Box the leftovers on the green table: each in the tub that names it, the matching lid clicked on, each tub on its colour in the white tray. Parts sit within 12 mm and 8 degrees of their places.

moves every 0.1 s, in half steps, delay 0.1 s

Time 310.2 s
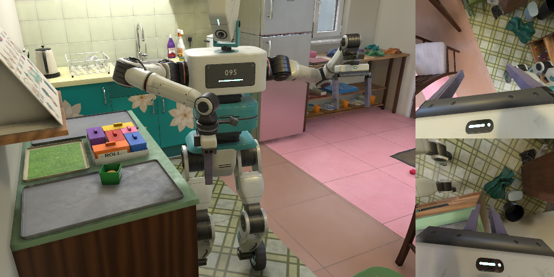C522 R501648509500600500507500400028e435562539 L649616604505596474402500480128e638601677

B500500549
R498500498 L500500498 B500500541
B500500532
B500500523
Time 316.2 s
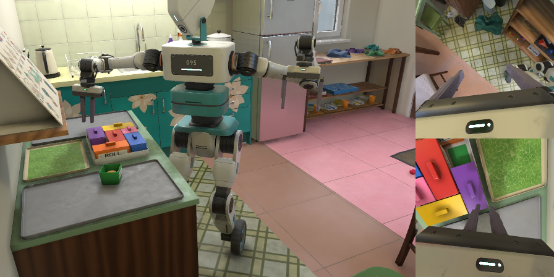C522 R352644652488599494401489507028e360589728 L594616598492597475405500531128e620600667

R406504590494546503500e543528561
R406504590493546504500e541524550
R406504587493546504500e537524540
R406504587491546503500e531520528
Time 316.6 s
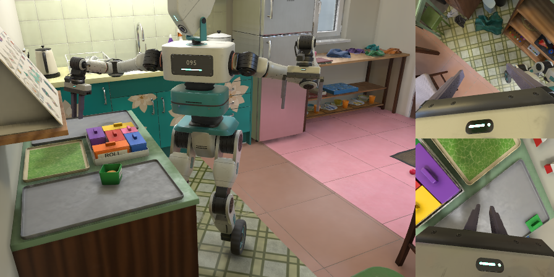C522 R332645672485599492410489541028e371598742 L594616598492597475405500530128e620600667

R406504587491546503500e525516523
R408506589491546503500e518512516
R408506589491546503500e510510507
R406508587489546503500e503506500
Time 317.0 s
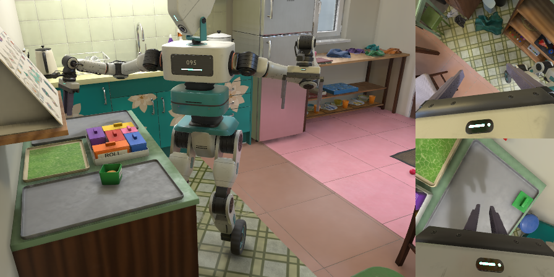C522 R313646691481598491429493571028e376602747 L594616598492596475405500531128e620600668

R408512586489544503500e499504496
R413516580491538503500e490496490
R422518572494530503500e485492487
R442514552497518503500e486490489
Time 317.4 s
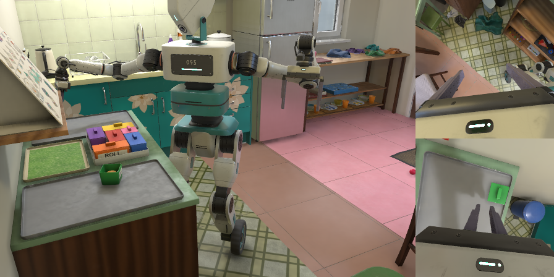C522 R294649709478597489454500589028e376603746 L594616598492596475405500531128e620600668

R464508529500508503500e490494490
R482502513500502503500
hold
hold
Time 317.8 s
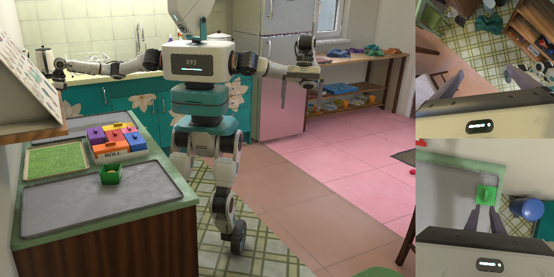C522 R287651715477597489460501592028e373602744 L594616598492596475405500531128e620600668

hold
hold
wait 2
R490506496
R479514490
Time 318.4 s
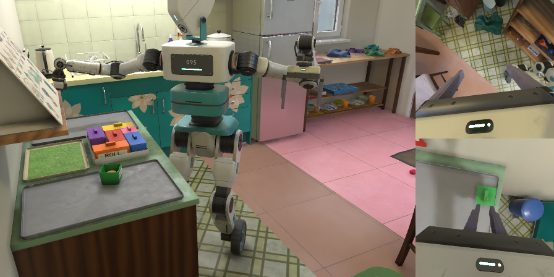C522 R287651715476597489460500591028e373602744 L594616598492597475405500530128e620600668

R463524483
R453532481
R462538484
R479540493
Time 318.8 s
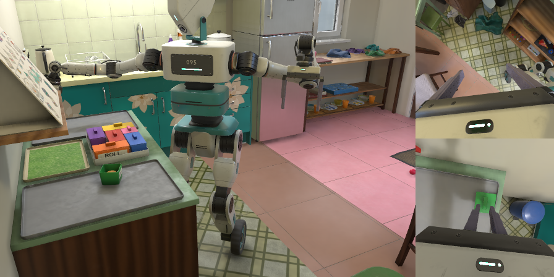C522 R280656712477597489459500591028e368599738 L594616598492597475405500531128e620600668

R492532497
R499520499
R500510500
hold
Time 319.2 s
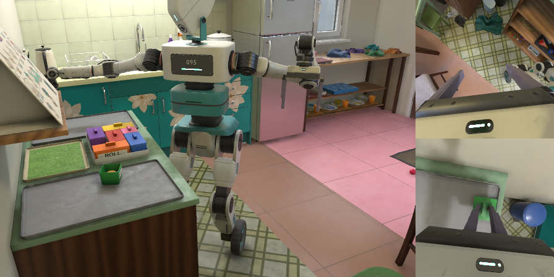C522 R277663710477597490460500591028e366598735 L594616598492597475405500530128e620600668

hold
R500500500500500500472
hold
hold
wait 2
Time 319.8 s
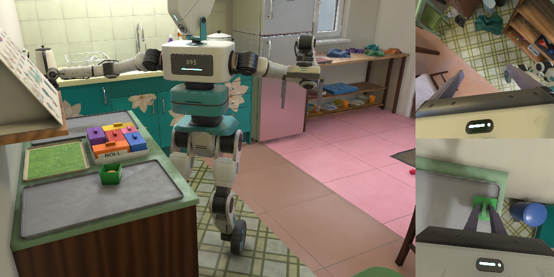C522 R277664711476597490460500591020e366598735 L594616598492597475405500530128e620600668

hold
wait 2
R500484500e500502500
R504466496e500500503
R520448480e507498513
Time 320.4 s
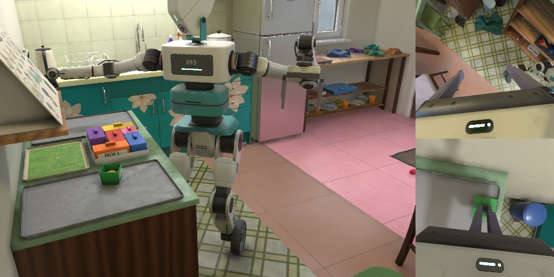C522 R277662711476597489460500591013e366599735 L594616598492597475405500530128e620600668

R541438462e514504520
R561442442500494500500e518508524
R575452425500486500500e517512520
R584468417500480497500e514512514
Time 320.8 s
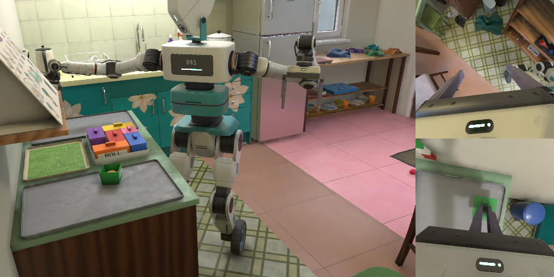C522 R285650703476596489458500591013e369600739 L594616598492596475405500530128e620600668

R587480414500478497500e510512507
R588490413500478497500e507508504
R588494410497476497500e503506500
R590498411499476496500e497500497
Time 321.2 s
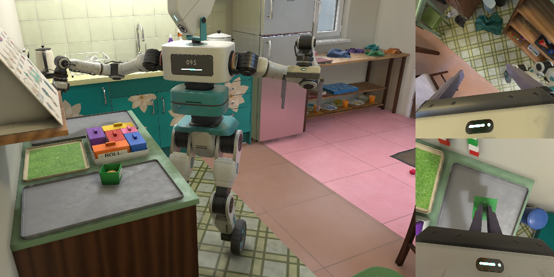C522 R304645684477596487445498583013e372602742 L594616598492597475405500530128e620600667

R591498410500476497500e492496491
R592494411499476499500e486490486
R591490413499474499500e480486480
R588490413500474497500e472478469
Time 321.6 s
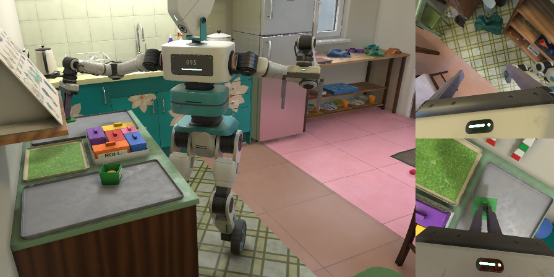C522 R323643665480596483431499572013e370601740 L594616598492597475405500530128e620600668

R588486410499476496500e466470460
R588486410497478497500e465460456
R587486411499476499500e462452447
R585488410499476499500
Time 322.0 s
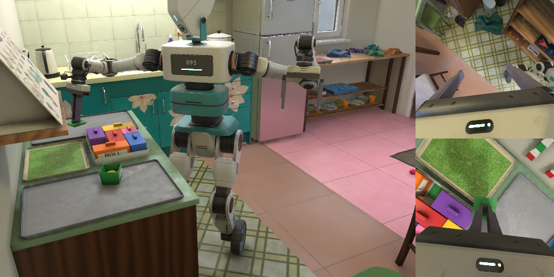C522 R342641646484597480419499559013e363594732 L594616598492597475405500530128e620600667

R583488407499476499500
R578490406499476499500
R574492401499476499500
R570496397499476499500
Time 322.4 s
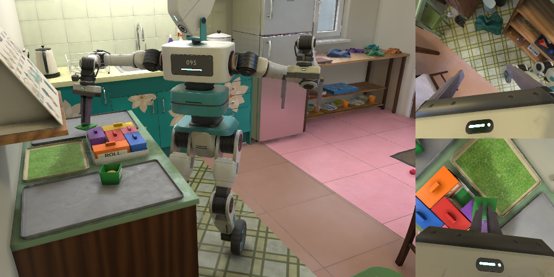C522 R360638627488597477410499544013e356580716 L594616598492597475405500530128e620600667

R566498393499476499500
R557498387499476499500
R552500384499476499500
R545502383497478500500
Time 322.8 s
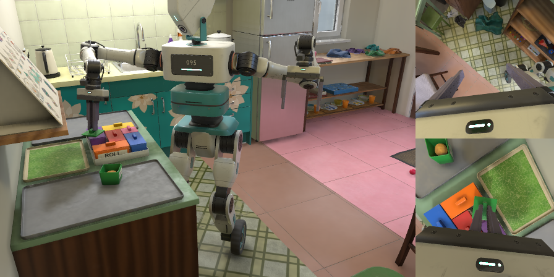C522 R374638604493597476404499527013e355565691 L594616598492596475405500530128e620600667

R542506383497478500500
R545512383497478500500
R549516387497478500500e547498397
R551522398497482500500e550504408
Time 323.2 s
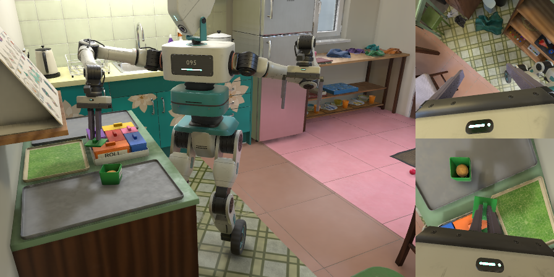C522 R385639579497597476401500510013e362561666 L594616598492596475405500530128e620600667

R551522415497486500500
R540518441497492500500
R523512463497496500500
R509506483
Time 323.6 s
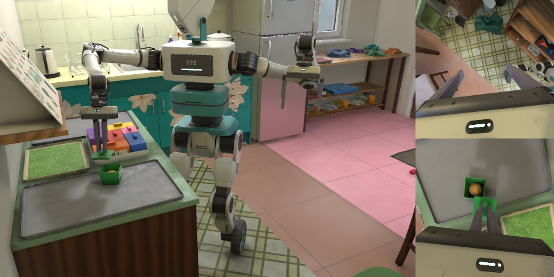C522 R395644562500597475400500500013e372563648 L594616598492597475405500530128e620600667

hold
hold
hold
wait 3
R510502487
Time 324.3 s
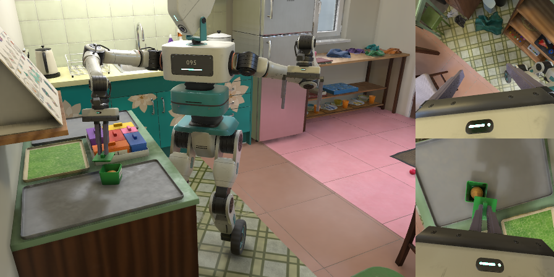C522 R397645560500597474400500499013e373564647 L594616598492597475405500530128e620600667

R519504473
R531506458500498500500
R537508449
R531510458
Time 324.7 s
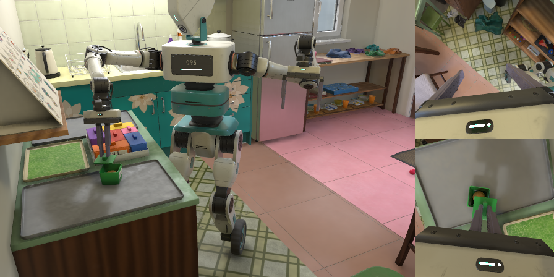C522 R400645554500597474400500498013e377565642 L594616598492597475405500530128e620600667

R519512473
R509514486
R503518494
R501522499
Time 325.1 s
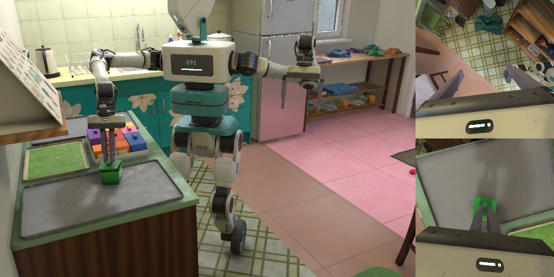C522 R405648548500597474400500498013e384568636 L594616598492597475405500530128e620600667

R500524500
R499532501
R499542501
R499542501
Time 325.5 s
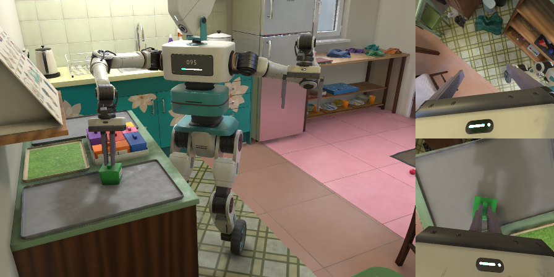C522 R405650548500596473400500498013e384570635 L594616598492596475405500531128e620600668

R499542501
hold
hold
R499526501
R499506504503498500500
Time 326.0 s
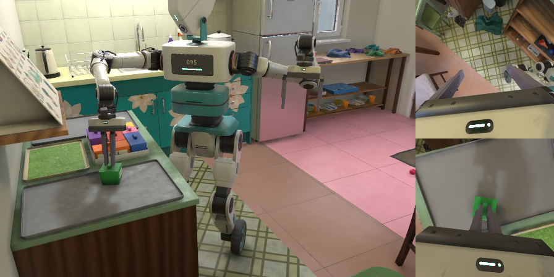C522 R405650547500596473400500498013e384570635 L594616598492596475405500530128e620600668

R493472518503496500500
R484438538503492500500
R471420562500488500500e449450559
R461430586500486500500e436454580
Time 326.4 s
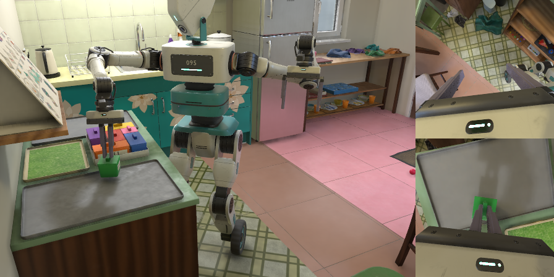C522 R403642553501597474400500494013e380566639 L594616598492597475405500530128e620600667

R457442599501484499500e433468594
R456450603501482499500
R454462607501480499500
R451472610503480500500
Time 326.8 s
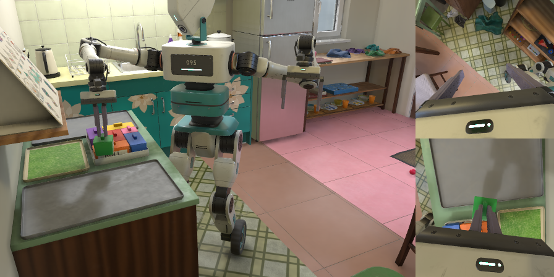C522 R394630574505596473402500481013e366559659 L594616598492597475405500530128e620600667

R450482611503480500500
R451490610503480500500
R454500607501482501500
R458508597501484501500
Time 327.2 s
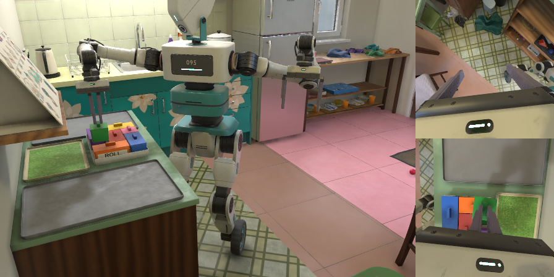C522 R383626598508596475406500467013e356563684 L594616598492597475405500531128e620600667

R467510572503488500500
R480508545
R490504521501498499500
hold
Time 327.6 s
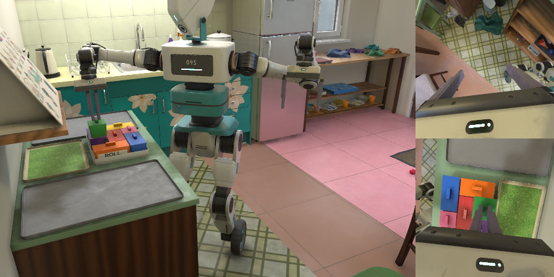C522 R377628612510597476408500461013e354570700 L594616598492597475405500531128e620600667

hold
hold
hold
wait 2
R500514500
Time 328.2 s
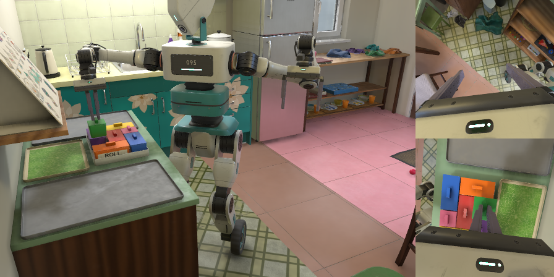C522 R377628612511597476408500461013e354571701 L594616598492597475405500530128e620600667

R500530500
R500542500497500500500
R500550500
R500554500
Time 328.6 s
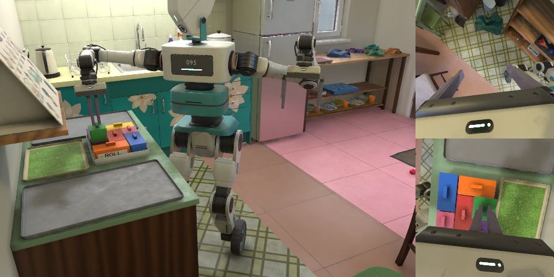C522 R377635612511596475408500461013e354572702 L594616598492597475405500530128e620600667

R500556500e500502500
R500554500
R500548500
R500538500
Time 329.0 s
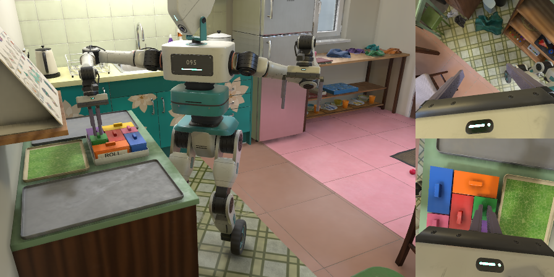C522 R377647612511596475408500460013e353573702 L594616598492596475405500530128e620600668

R500524500
R500510500
hold
hold
R500510500500500500512
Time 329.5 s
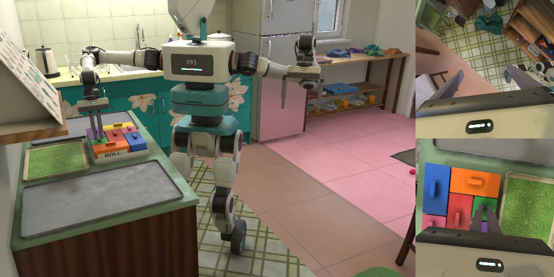C522 R377650612511596475408500461013e353574701 L594616598492596475405500531128e620600668

hold
hold
hold
hold
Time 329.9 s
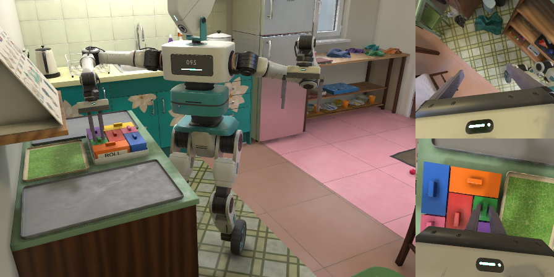C522 R377652612511596475408500461025e353574700 L594616598492597475405500530128e620600668

hold
R499492501
R499480501
R507460501
